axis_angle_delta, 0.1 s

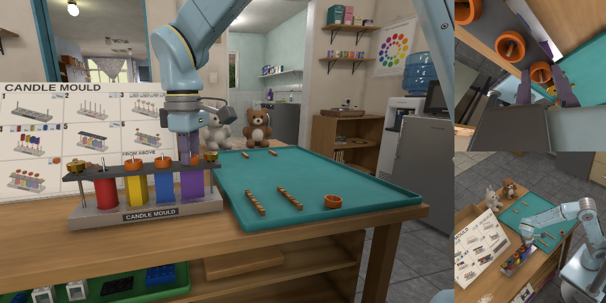R 393 300 113, 0 0 -100, 86 -50 0, 31. Base. Camera -26 321 232, 94 -23 -25, -24 -97 -1

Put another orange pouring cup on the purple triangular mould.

position: 0.0 0.0 -0.1; rotation: 0.32 0.94 -0.12 0.2; gripper: 4.6
base: 0.0 0.0 0.0
